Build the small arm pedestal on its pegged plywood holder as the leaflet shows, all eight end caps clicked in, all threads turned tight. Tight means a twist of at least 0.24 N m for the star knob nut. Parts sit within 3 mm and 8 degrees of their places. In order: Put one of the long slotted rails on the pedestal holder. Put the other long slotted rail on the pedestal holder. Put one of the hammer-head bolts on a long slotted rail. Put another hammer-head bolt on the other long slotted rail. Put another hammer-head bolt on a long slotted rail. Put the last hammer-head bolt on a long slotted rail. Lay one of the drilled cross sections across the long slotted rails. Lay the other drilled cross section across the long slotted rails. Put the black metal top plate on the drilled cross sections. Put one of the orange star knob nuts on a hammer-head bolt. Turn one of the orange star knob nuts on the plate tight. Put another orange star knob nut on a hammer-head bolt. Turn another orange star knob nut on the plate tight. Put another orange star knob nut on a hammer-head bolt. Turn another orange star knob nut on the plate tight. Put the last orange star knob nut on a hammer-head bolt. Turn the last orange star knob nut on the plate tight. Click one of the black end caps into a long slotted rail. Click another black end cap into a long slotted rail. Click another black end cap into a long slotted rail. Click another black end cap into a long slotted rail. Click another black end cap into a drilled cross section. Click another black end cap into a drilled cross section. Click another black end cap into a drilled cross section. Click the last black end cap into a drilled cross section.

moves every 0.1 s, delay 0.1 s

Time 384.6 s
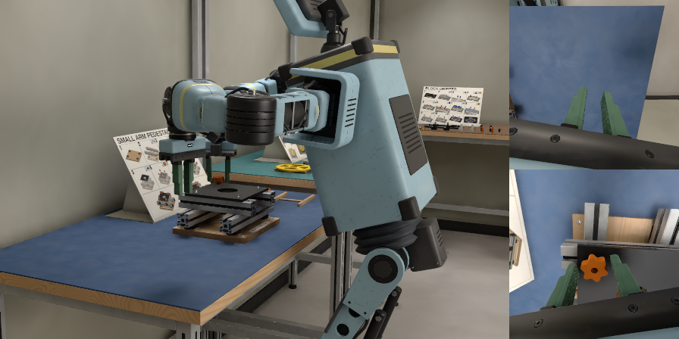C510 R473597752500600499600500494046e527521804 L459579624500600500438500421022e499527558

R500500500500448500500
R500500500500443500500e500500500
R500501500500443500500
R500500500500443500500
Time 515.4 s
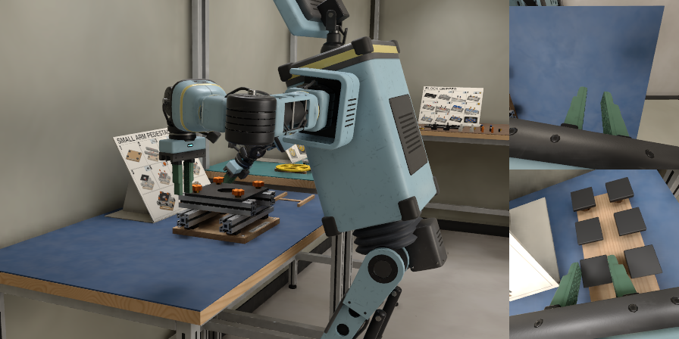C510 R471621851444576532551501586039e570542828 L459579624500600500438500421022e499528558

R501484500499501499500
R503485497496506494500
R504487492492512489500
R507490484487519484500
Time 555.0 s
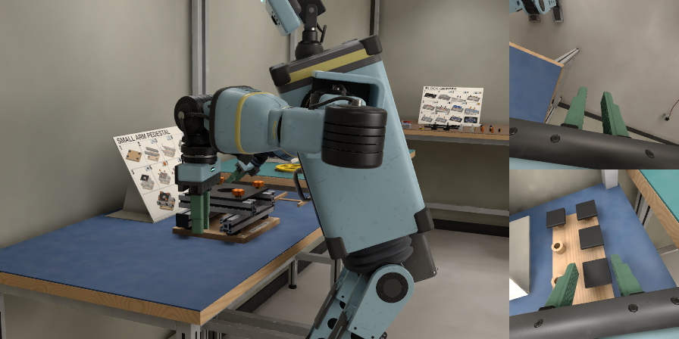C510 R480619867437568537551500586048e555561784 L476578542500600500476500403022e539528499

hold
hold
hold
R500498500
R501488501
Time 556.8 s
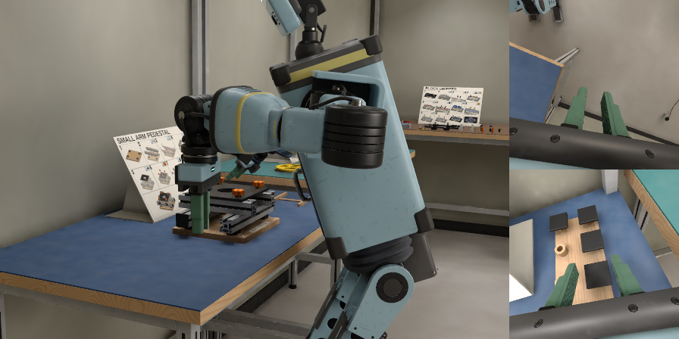C510 R480617867437568538551499586048e556560784 L476579542500600500476500403022e539528499

R499508499e497508497
hold
hold
hold
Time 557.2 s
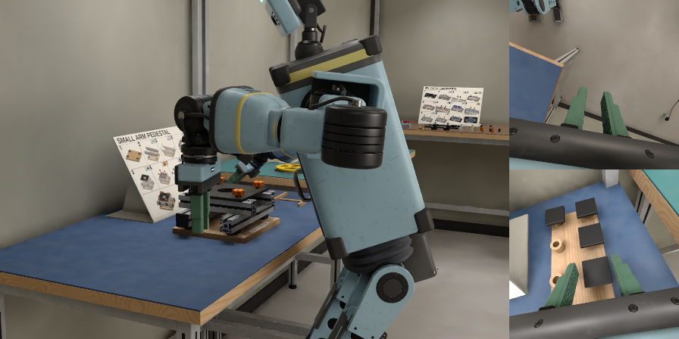C510 R480619867437568538551499586048e556562784 L476578542500600500476500403022e539528499

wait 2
R500499500
R501489501
R501480502499500499500
R500485501
R499494500
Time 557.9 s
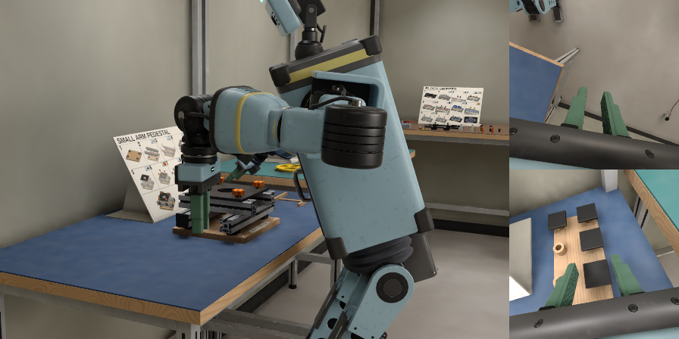C510 R480614867438568538551500586048e557558785 L476578542500600500476500403022e539528499

hold
hold
R500501500
hold
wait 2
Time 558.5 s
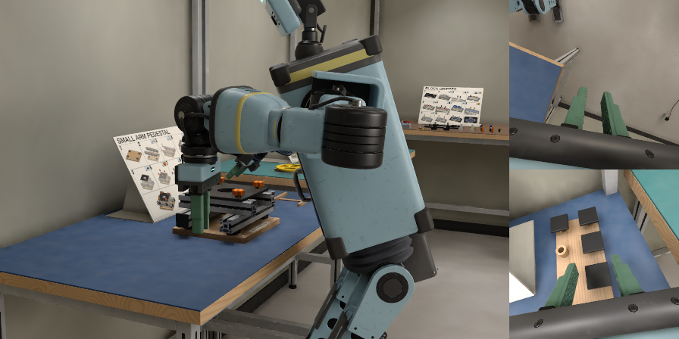C510 R480614867437568537551500586048e557558785 L476579542500600500476500403022e539528499

R500509500
R500517499501500501500
R500514499
R500508499
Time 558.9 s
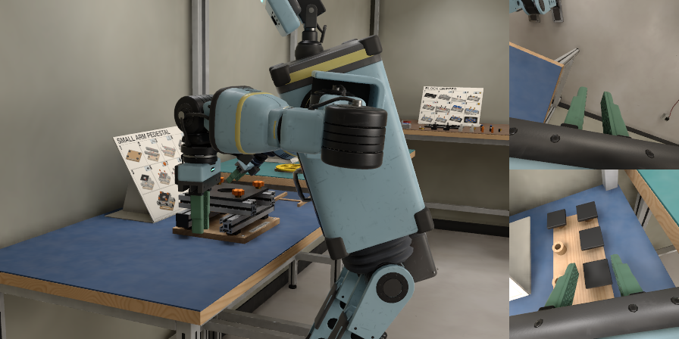C510 R480619867437568538551499586048e556561784 L476579542500600500476500403022e539528499

R500503499
hold
hold
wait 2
R500498501
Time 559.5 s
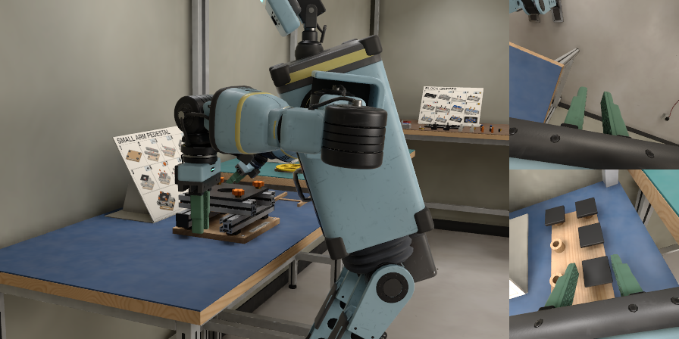C510 R480619867437568538551499586048e556561784 L476579542500600500476500403022e539528499

R500488501
R499479502499500499500
R499485501
hold
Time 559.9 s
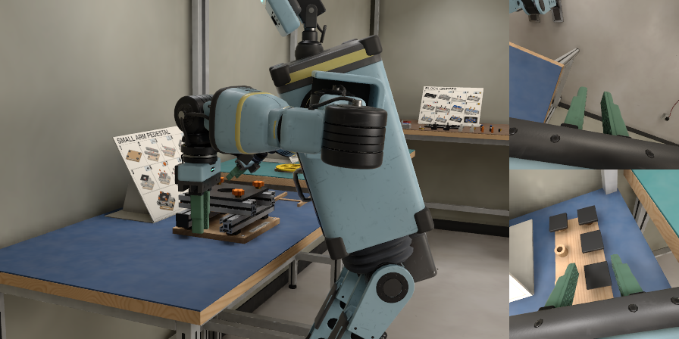C510 R480613867438569537551500586048e557557785 L476579542500600500476500403022e539528499

R500500500
hold
R500499498
R503498488
R507497477500501500500
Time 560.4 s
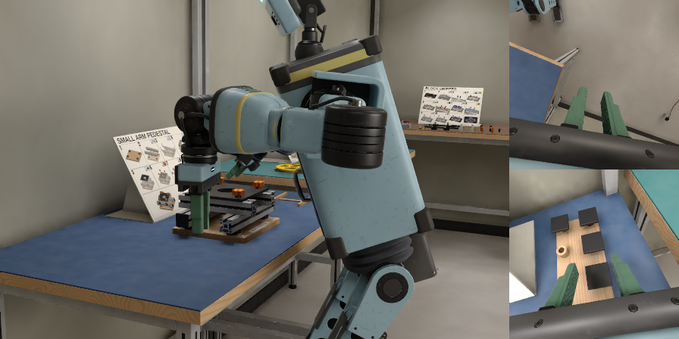C510 R480613865437568537551500586048e560556785 L476579542500600500476500403022e539528499

R511497465e538490493
R512498459e539494489
R510501464
R506504473
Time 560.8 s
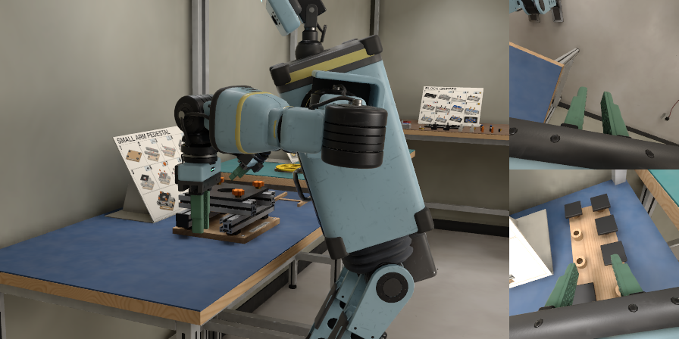C510 R484612851438568538552500586048e576553781 L476579542500600500476500403022e539528499

R502504486
R501502496
hold
hold
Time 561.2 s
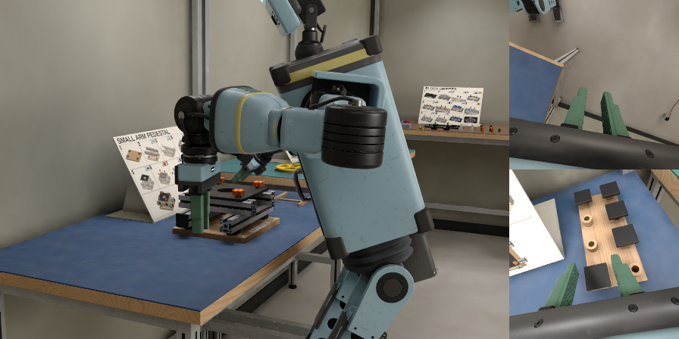C510 R485613845437568538552500586048e578553780 L476579542500600500476500403022e539528499

R500510498
R499518497501499500500
R499518498
R500514500e496508499
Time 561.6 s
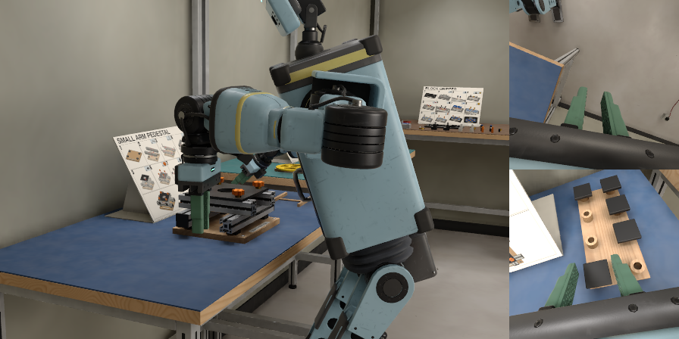C510 R485618844437568538551499586048e577554780 L476579542500600500476500403022e539528499

R500508500
hold
hold
R501500500500500500460
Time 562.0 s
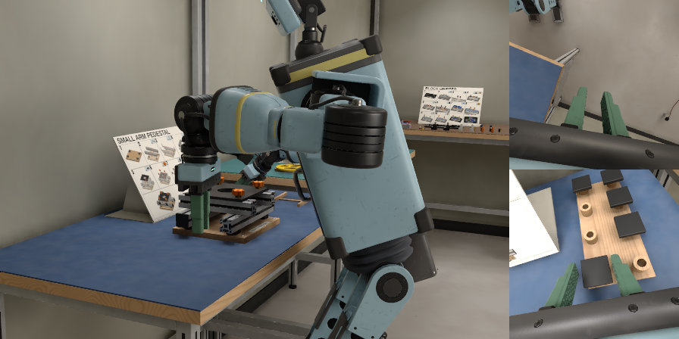C510 R485621844437568538551499586048e576556779 L476579542500600500476500403022e539528499

R500500500500500500460
R500500500500500500460
R500500500500500500490
R500500500500500500490
R500500500500500500490
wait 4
R500496500
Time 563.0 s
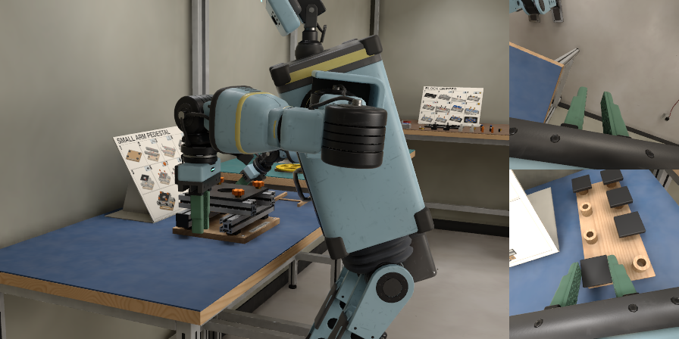C510 R485621844437568538551499586039e576556779 L476579542500600500476500403022e539528499

R500491500
R500487500
R500483498
R499479488
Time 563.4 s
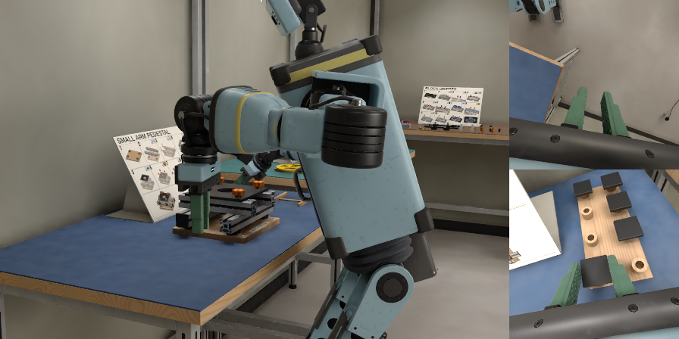C510 R485617844437568538551499586039e578553779 L476579542500600500476500403022e539528499

R498475474e518499491
R496473459e521508485
R494474448e521510483
R493475444e517510484
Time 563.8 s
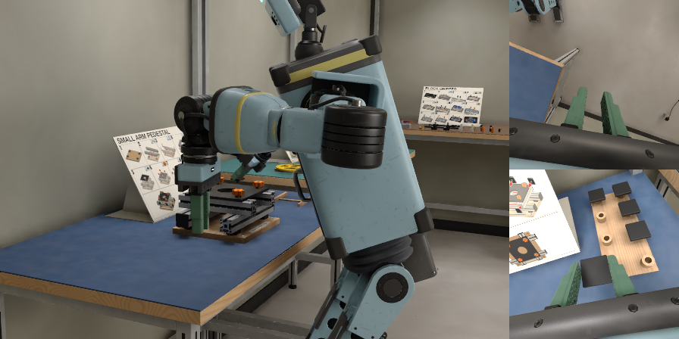C510 R484606830437568538551499586039e587555774 L476578542500600500476500403022e539528499

R492477442499499499500e511509488
R491478440497495496500e505499497
R491480438495489492500e498485508
R492482437494483486500e489475518
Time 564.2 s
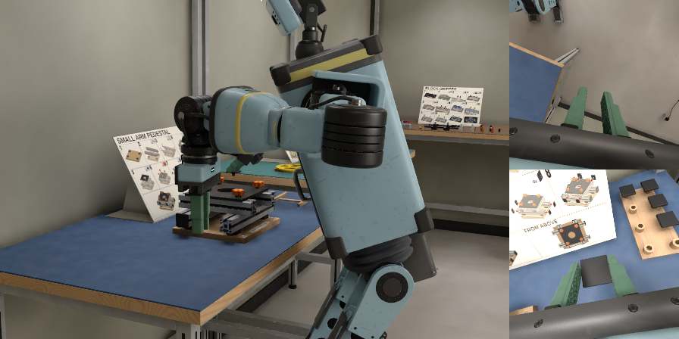C510 R480594801439573531544499590039e590555772 L476579542500600500476500403022e539528499

R493484435493479481500e477473525
R494484434493477479500e466471529
R495485434494476478500e455475529
R495485434497476477500e444474530
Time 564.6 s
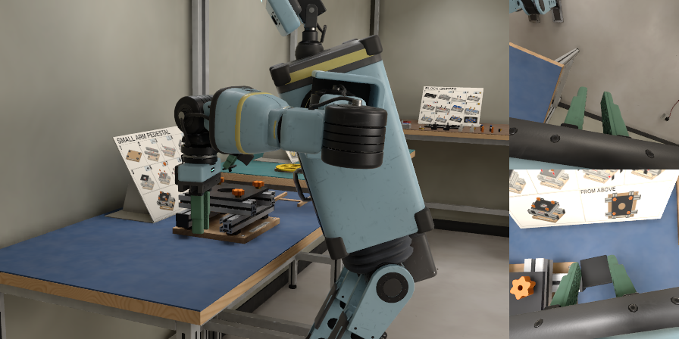C510 R478587773457590507513499599039e577543783 L476578542500600500476500403022e539528499

R496487435499476477500e433472527
R496488436500477477500e421470520
R496489437502477478500
R497492440504478479500
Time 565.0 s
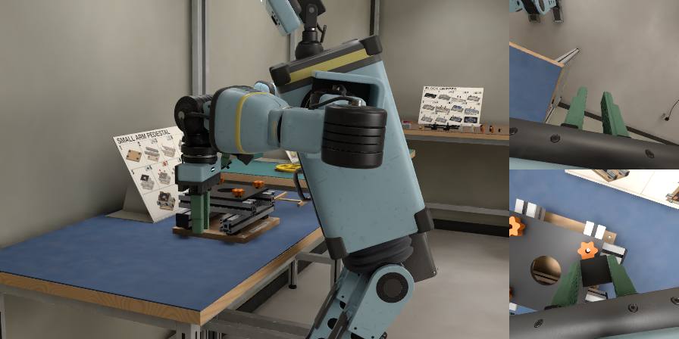C510 R476582749484599499483499599039e545530792 L476578542500600500476500403022e539528499

R498495443506479480500
R498498447507479482500
R499501449508479483500
R499504451509480484500
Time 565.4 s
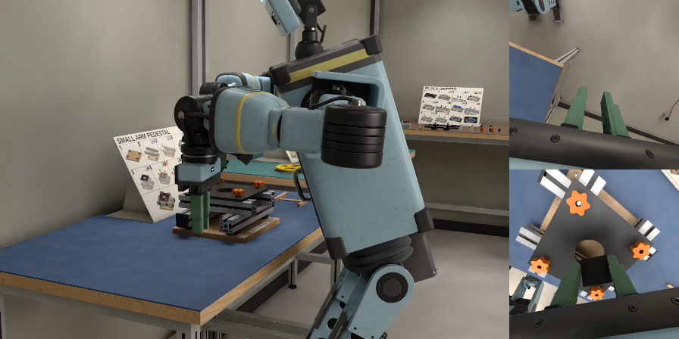C510 R475581724513599508452499588039e505519782 L476578542500600499476500403022e539528499

R499509453511481485500e424488443
R500514453512480485500
R501521454514479486500
R502529455515479487500
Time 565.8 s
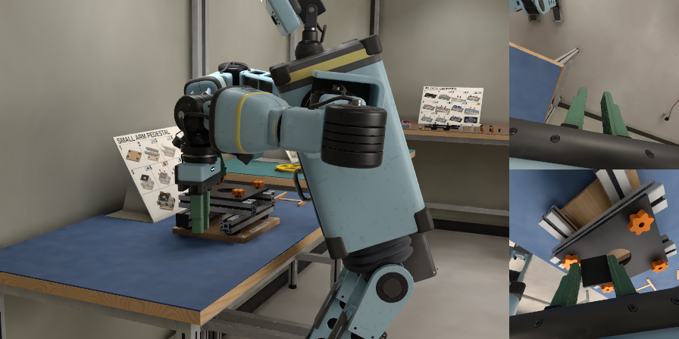C510 R475586703530590532427499569039e474517754 L476578542500600499476500403022e539528499

R503536459514481489500
R504543463513483492500e472526422
R505545469509488495500e484526435
R506541476505493498500
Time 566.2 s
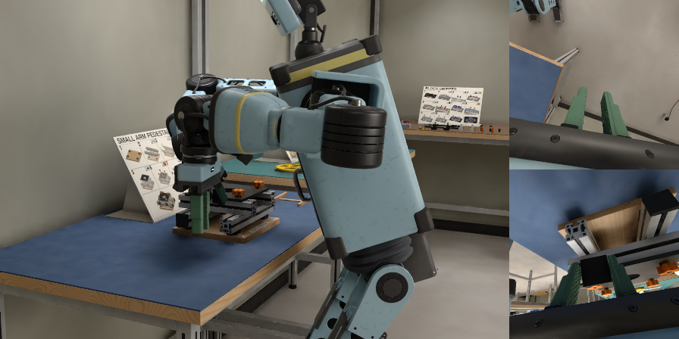C510 R477603686530575559411500546039e460529721 L476579542500600500476500403022e539528499

R504528486502497499500
hold
R500501500
hold
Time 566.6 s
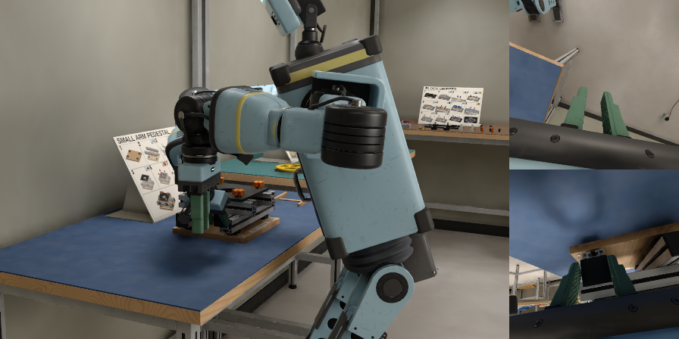C510 R479612681529573562409500542039e460535715 L476578542500600500476500403022e539528499

R500501500
R501505501
R503510502499500500500
R503513503
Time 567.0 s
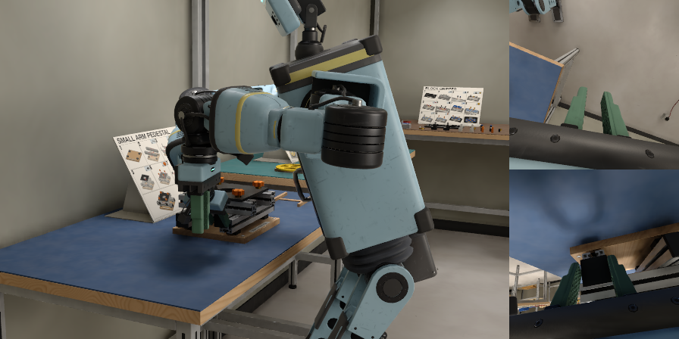C510 R479615681529573562409500542039e460536715 L476579542500600500476500403022e539528499

R503513504
R503509504
R503504504
R503500505
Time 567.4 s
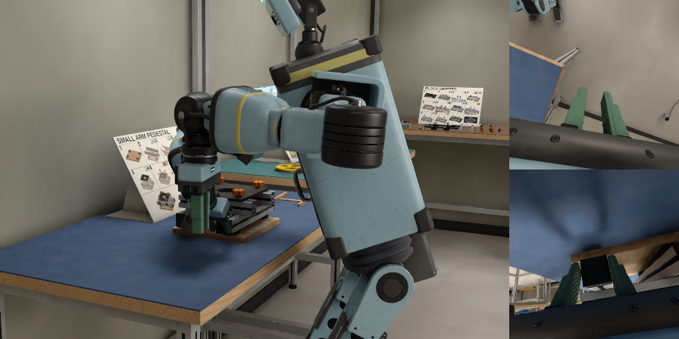C510 R480619683529573561409500542039e460539716 L476579542500600500476500403022e539528499

R503500506
R503500505
R503501504500500500500
hold
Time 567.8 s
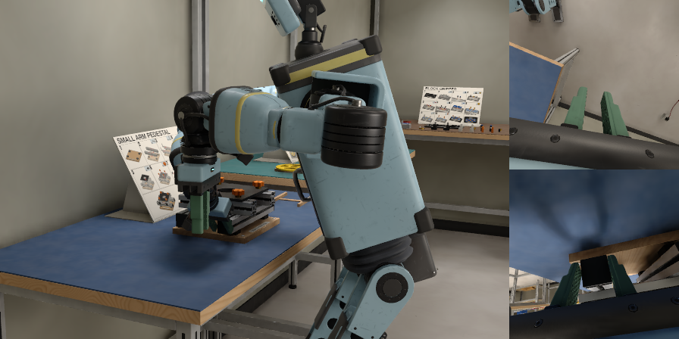C510 R481618685528574562409500542039e461538718 L476579542500600500476500403022e539528499

hold
R502501503
R503501505
R503502506
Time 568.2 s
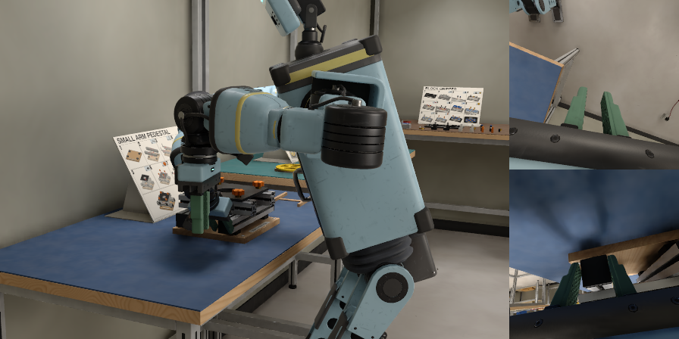C510 R482618685528574561409500542039e461538719 L476579542500600500476500403022e539528499

R504503506
R505504510
R507505513
R507506513
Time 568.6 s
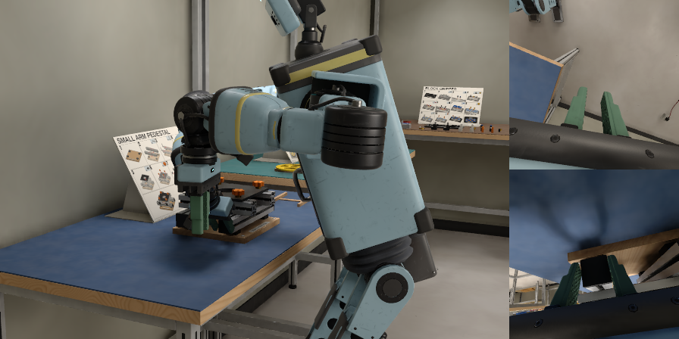C510 R482618686528575561409500542039e461538720 L475579541500600500476500403022e539528499

R506506512
R504504508
R502502503
R500500499
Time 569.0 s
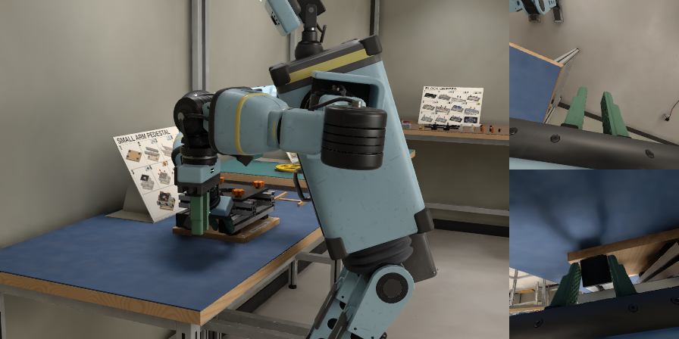C510 R482618686528575560409500542039e461538719 L476579542500600500476500403022e539528499

R499499496
R499499495
hold
hold
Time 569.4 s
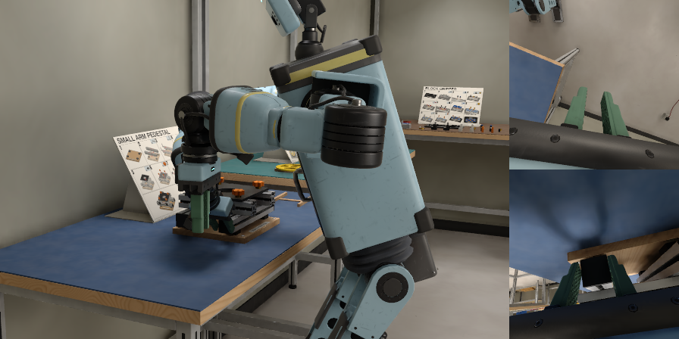C510 R482618686528574561409500542039e461538718 L476578542500600500476500403022e539528499

R499499498
R500500500500500500510
R500500500500500500509
hold
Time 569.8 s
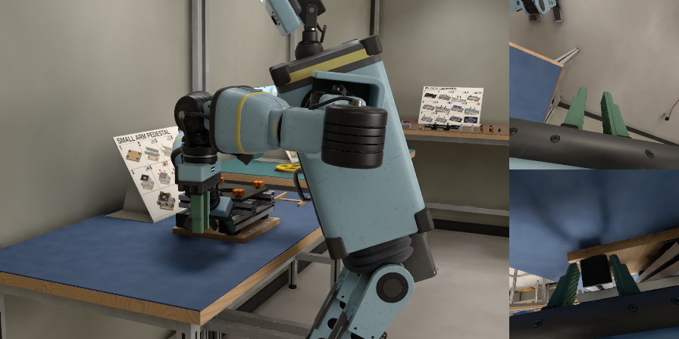C510 R482618686528574562409500542048e461538719 L476579542500600500476500403022e539528499

hold
R500499500
R499493497
R497485494499501501500
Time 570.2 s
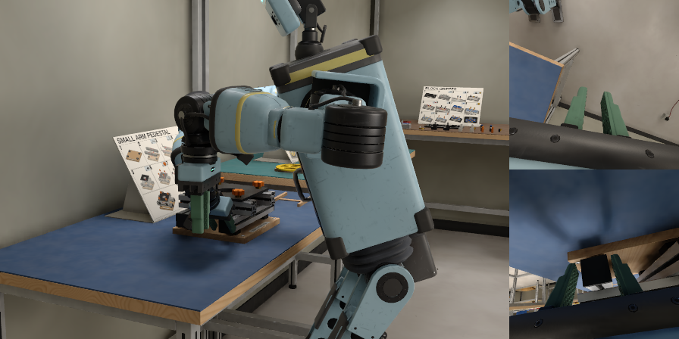C510 R481617685528574561409500542048e461537719 L476579542500600500476500403022e539528499

R496473495496507503500
R496463501492513505500
R497459517488520507500e513464558
R499459533486524510500
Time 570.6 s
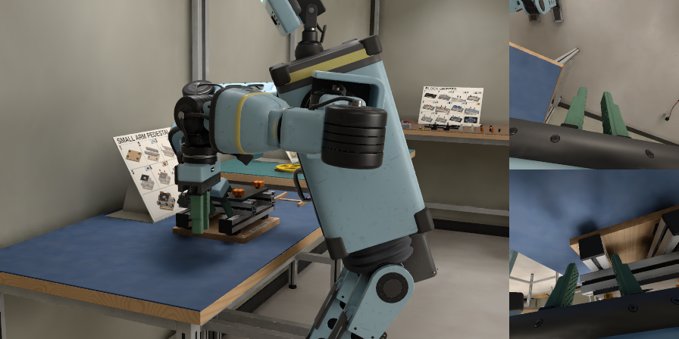C510 R480602687533582546419499558048e463526733 L476579542500600500476500403022e539528499

R500464544487523511500
R500471549489521510500
R500476551491519510500
R499479553493519511500
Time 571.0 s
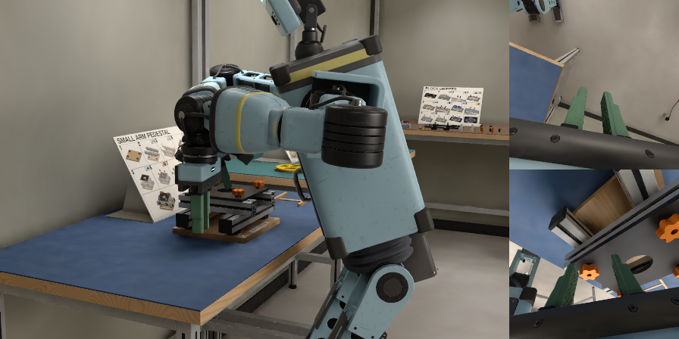C510 R479588708529594520442500582048e486517768 L476579542500600500476500403022e539528499

R499483556494519511500
R499485559494519512500
R499488561495520513500
R499491561496521514500
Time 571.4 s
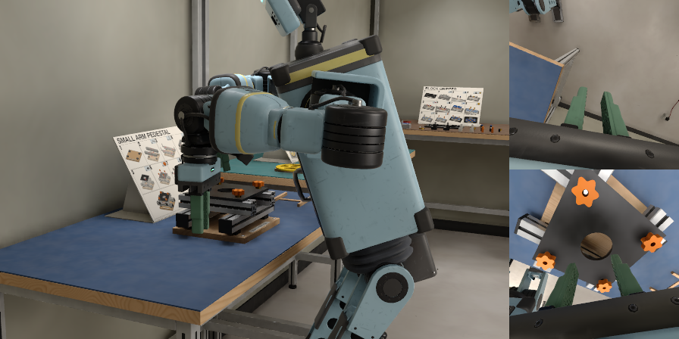C510 R479581733513599504469500595048e522523789 L476578542500600500476500403022e539528499

R500495553498518512500
R502499543499513508500
R502500526500507504500
hold
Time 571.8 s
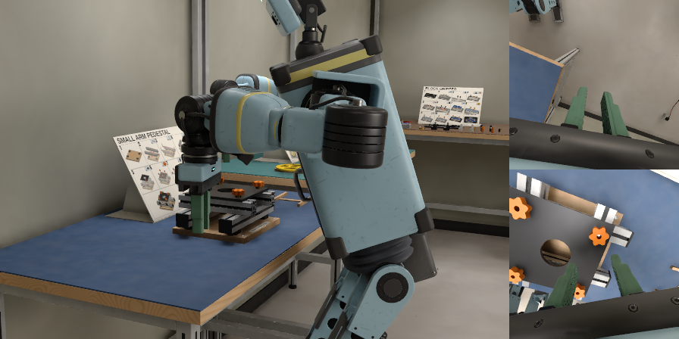C510 R479580752500600500490500599048e545530792 L476578542500600500476500403022e539528499

R499500501
hold
hold
B500499499
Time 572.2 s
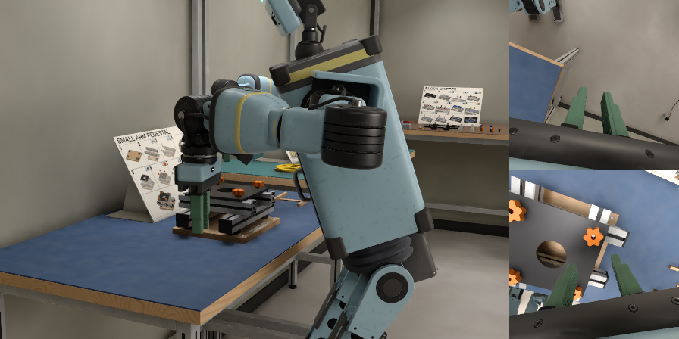C510 R479580752500600500489500599048e545530792 L476579542500600500476500403022e539528499

B500496496
B500493492
B500491488
B500488484
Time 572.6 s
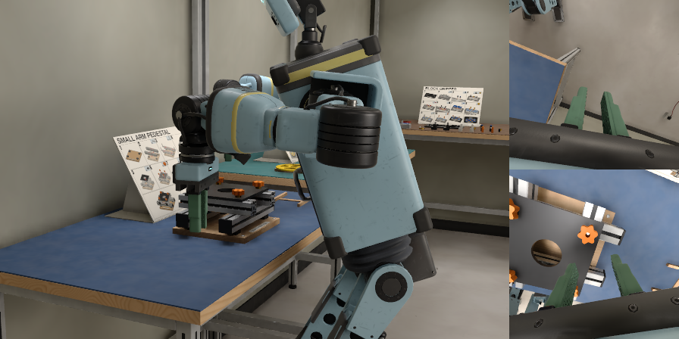C510 R481580756501600500492500600048e548530795 L473579546500600500474500403022e536528502

B500485481
B500483478
B500480474
B500478471
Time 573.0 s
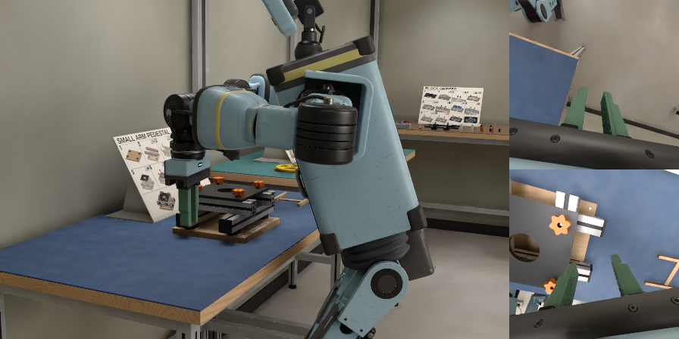C510 R489580768501600500498500600048e558530802 L467579559500600500467500405022e526528511

B500476468
B500473466
B500471463
B500469460
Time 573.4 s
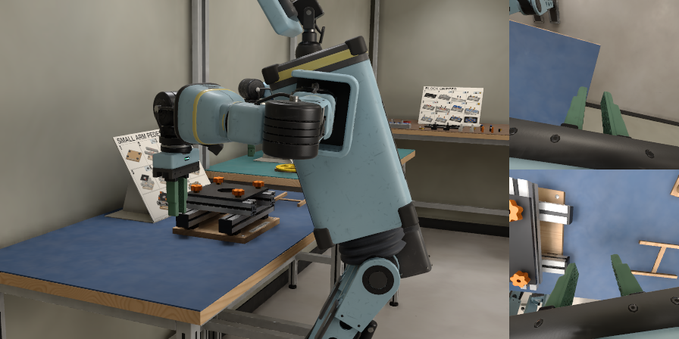C510 R503580786501600500509500600048e575530812 L459579580500600500458500409022e513528526

B500468458
B500466456
B500465455
B499463452
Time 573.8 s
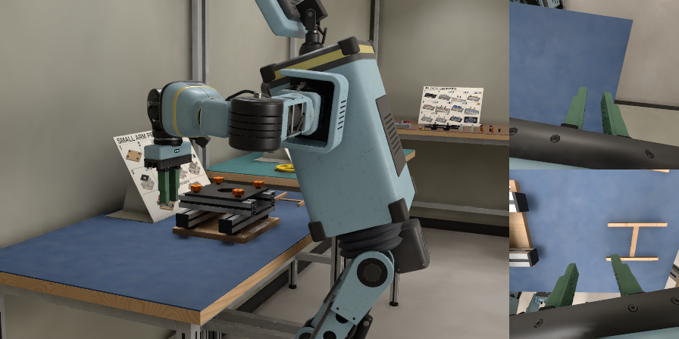C510 R523580806501600500522500597048e598530823 L452579609500600500446500416022e498528547

B499463452
B499462451
B500462450
B500461449
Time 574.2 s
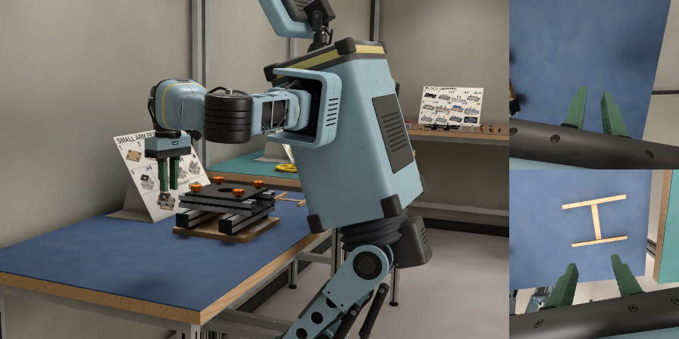C510 R549580826501600500537500593048e626530830 L448579641500600500434500425022e484528574

B499461450
B499461450
B499461450
B499462451
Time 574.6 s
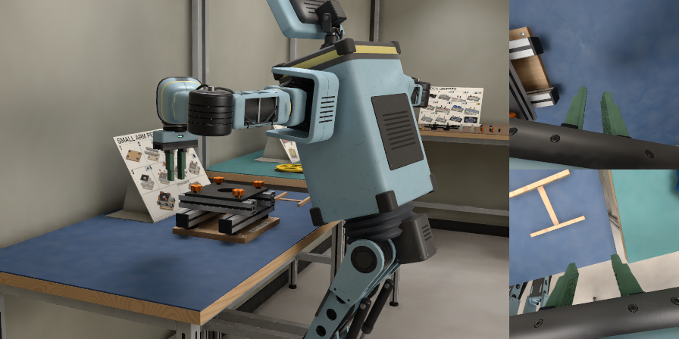C510 R578580841501600500551500586048e655530834 L450578675500600500423500436022e475528602

B500463451
B500463452
B500464455
B499466456
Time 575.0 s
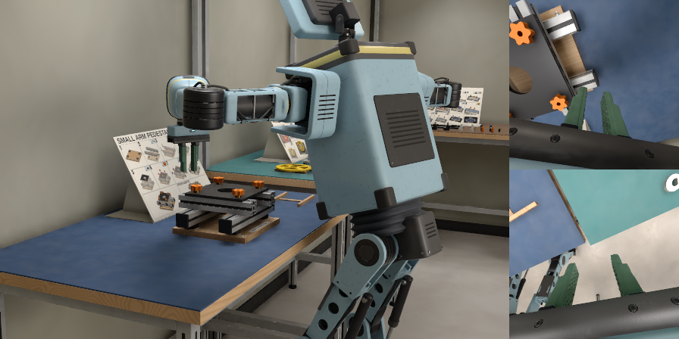C510 R607580852501600500563500578048e682530833 L456579706500600500414500448022e471528631

B499468458
B500469460
B500471463
B500473465
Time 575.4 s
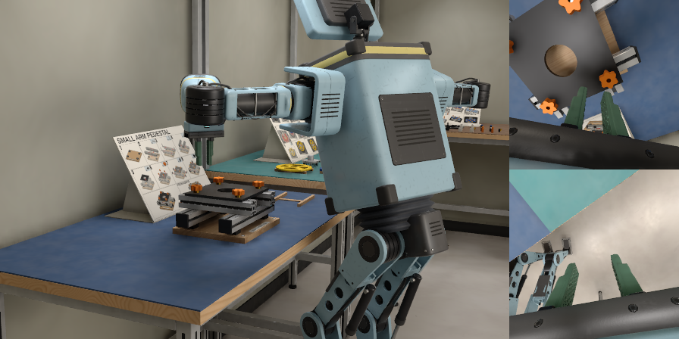C510 R633580857501600500572500569048e705530830 L465579731500600500409500459022e470528655

B500475468
B500478471
B500480474
B500482477
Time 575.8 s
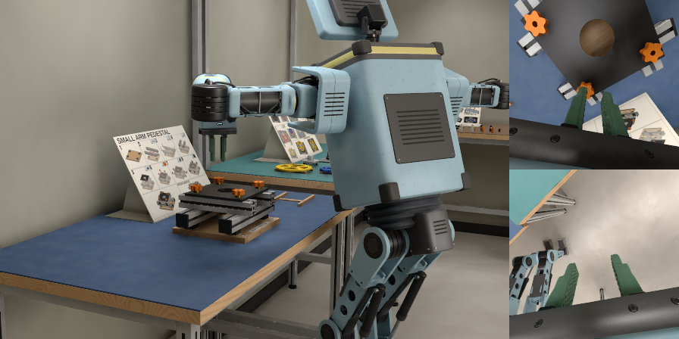C510 R653580859500600500578500562048e722530825 L474578749500600500405500468022e472528672

B500485480
B500488484
B500490487
B500493491
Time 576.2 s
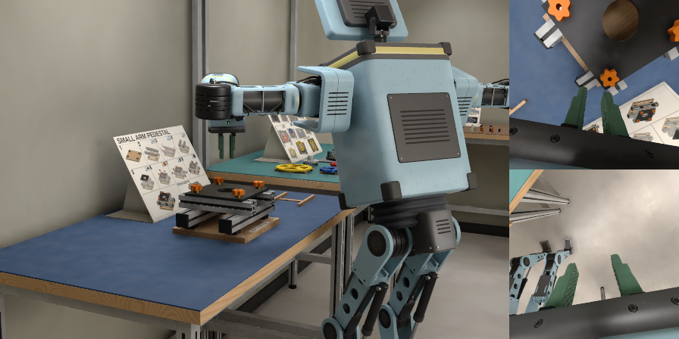C510 R664580859500600500581500558048e731530822 L480578758500600500404500473022e473528682

B501496495
hold
hold
hold
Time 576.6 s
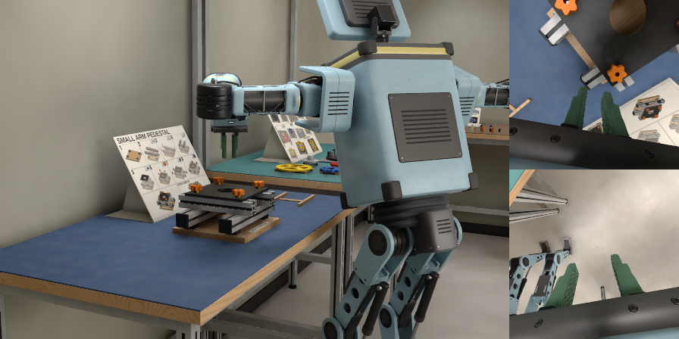C510 R666580860501600500582500558048e732530821 L480579760500600500404500474022e474528684

hold
hold
hold
hold
